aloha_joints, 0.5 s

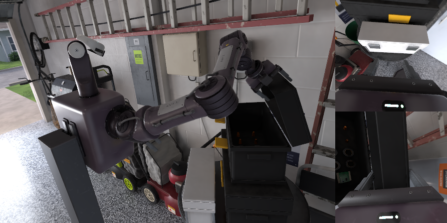R joints 145 64 -122 89 -81 -17 -113, 584 -504 1443, 60 -42 -68, 38 -60 71, 98. L joints 74 59 -99 136 -35 -27 -94, 365 32 1116, 32 -56 -76, -87 -50 0, 68. Torso joints 933. Camera -305 -782 1749, 64 66 -38, 68 -73 -12
[1.287, 1.036, -1.734, 2.372, -0.615, -0.468, -1.643, 0.62, 2.533, 1.123, -2.133, 1.561, -1.410, -0.292, -1.972, 0.89, 0.933]

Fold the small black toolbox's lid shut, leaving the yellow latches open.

[1.291, 1.037, -1.731, 2.373, -0.620, -0.466, -1.638, 0.62, 2.720, 1.109, -2.349, 2.057, -1.467, -0.386, -1.530, 0.87, 0.932]
